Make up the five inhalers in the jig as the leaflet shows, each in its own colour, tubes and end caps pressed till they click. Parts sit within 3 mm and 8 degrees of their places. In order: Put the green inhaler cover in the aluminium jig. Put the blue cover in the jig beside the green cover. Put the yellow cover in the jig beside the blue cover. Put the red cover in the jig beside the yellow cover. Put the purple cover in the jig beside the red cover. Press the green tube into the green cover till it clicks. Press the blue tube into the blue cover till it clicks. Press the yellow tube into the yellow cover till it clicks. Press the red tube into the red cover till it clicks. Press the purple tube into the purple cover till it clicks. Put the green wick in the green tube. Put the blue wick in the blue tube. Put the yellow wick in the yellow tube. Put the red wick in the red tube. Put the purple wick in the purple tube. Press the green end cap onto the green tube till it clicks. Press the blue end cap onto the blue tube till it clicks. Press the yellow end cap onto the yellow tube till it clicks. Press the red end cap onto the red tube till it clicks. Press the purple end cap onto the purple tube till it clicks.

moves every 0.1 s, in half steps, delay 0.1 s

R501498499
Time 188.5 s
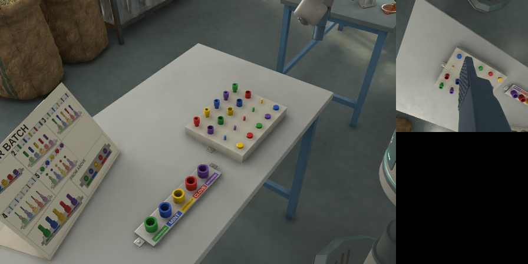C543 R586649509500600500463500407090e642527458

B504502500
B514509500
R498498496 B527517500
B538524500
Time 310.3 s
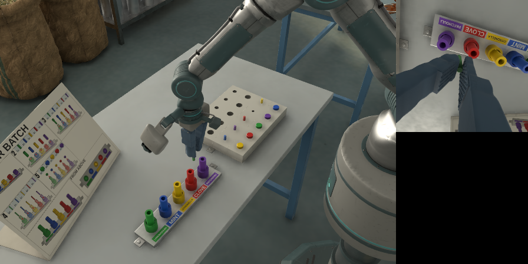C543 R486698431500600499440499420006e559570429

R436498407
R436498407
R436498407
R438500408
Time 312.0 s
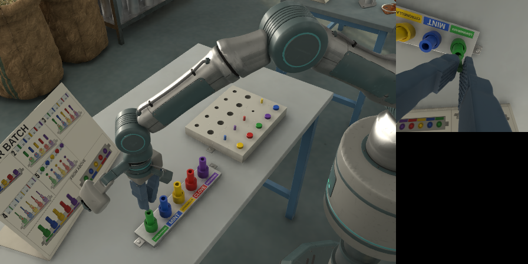C543 R461701393498600498440497420006e544590411

hold
hold
hold
R503506503497500500500
R503514503
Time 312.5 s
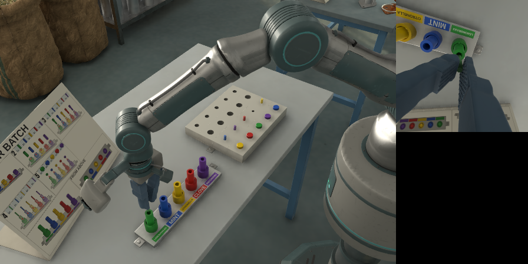C543 R461701394498600497440497420006e544590411

R503518503497500500500
R501516501
R501522501
R503528500
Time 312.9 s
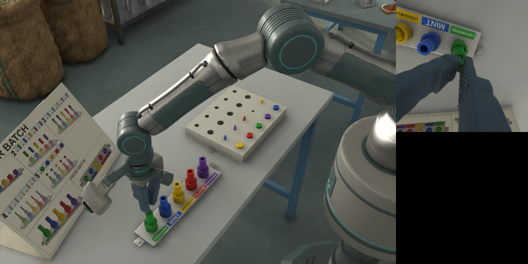C543 R461705394498600496440496420006e543591412

R503526500
R501514501
hold
R504498501
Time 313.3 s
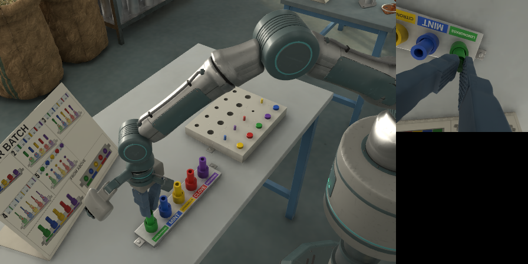C543 R460710394498600496440496420006e541594411

hold
hold
R501496501500500500510
hold
hold
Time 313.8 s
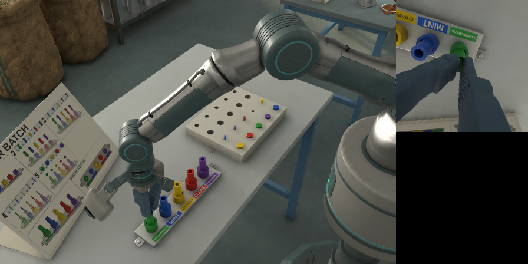C543 R460710394498600496440496420007e541594411

hold
hold
hold
hold
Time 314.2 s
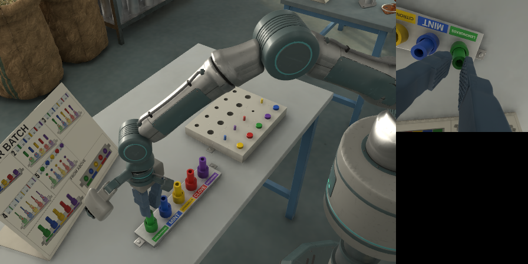C543 R460710394498600496440496420016e541594411

R506482505
R513466515
R529462539
R547472564
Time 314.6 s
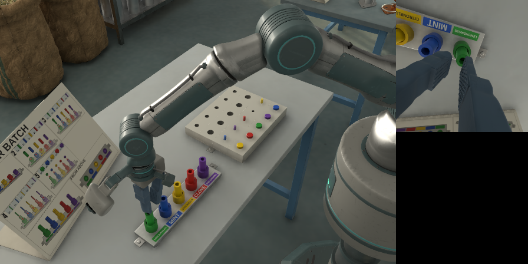C543 R463706397498600496441496420016e544589413

R558482582
R561490587501500499500
R562496589
R562498589504500498500
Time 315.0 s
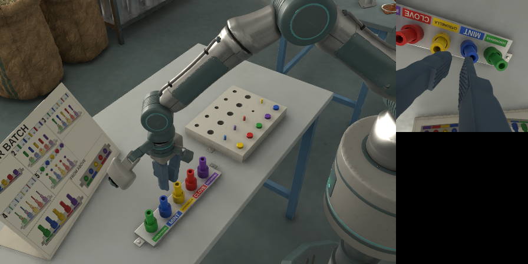C543 R475704415498600496441496420016e551579422

R562498589
R562496589
R562496589
R562498589
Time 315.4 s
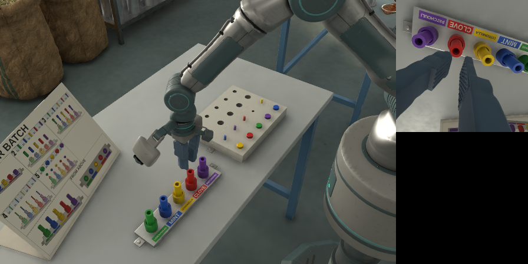C543 R488703434498600497441497420016e557572432

R562498589503500497500
R562498589
R562496589504500498500
R562498589
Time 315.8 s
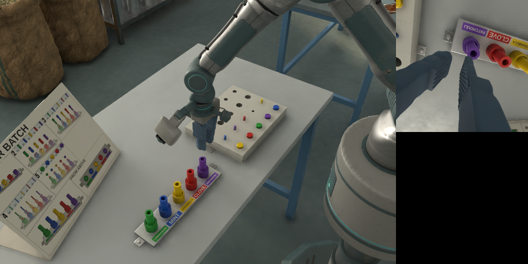C543 R498704450499600498441498420016e561569439

R563504587
R560514585
R549530571504502498500
R537542551
